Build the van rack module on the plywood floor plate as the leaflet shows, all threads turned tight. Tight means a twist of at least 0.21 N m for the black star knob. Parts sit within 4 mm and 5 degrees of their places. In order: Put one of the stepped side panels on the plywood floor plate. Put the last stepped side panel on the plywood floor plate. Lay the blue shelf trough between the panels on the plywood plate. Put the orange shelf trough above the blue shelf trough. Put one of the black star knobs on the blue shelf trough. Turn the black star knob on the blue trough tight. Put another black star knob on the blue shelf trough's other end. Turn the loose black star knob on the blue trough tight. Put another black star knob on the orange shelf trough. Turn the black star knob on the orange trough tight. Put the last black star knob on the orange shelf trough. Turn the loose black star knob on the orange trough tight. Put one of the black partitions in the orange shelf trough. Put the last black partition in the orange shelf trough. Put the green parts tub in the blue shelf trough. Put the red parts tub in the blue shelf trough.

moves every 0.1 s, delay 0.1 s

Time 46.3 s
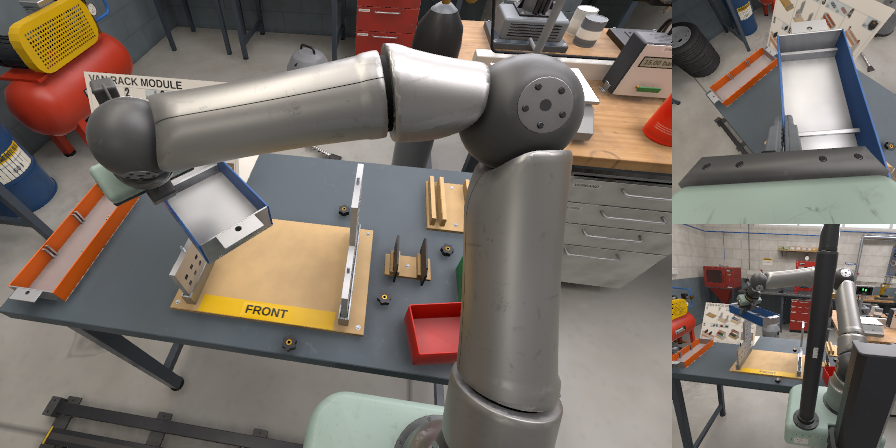C552 R428593344455575549573500568003e544542315

R527500480500482499500
R528500480500482500500
R528502479499482500500
R527504480500482500500
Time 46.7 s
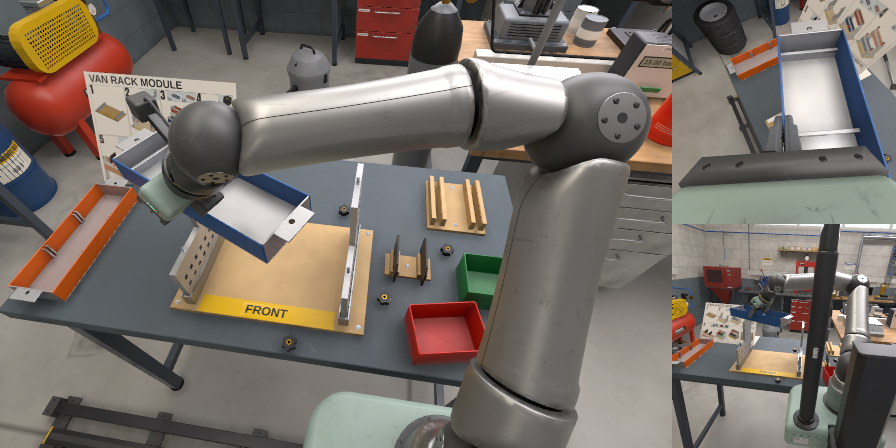C552 R440593335444575534552500586003e563548318

R527507480500482500500
R526514481500483500500
R523521483500485499500e526536513
R517531488500489499500e519532511
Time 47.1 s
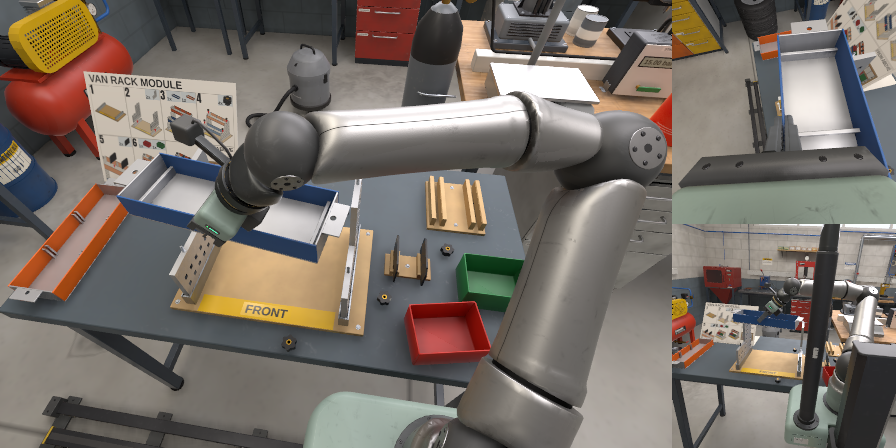C552 R451597325436575518527500596003e579562322

R511539493500493500500
R505543498
R502543502
R501539505
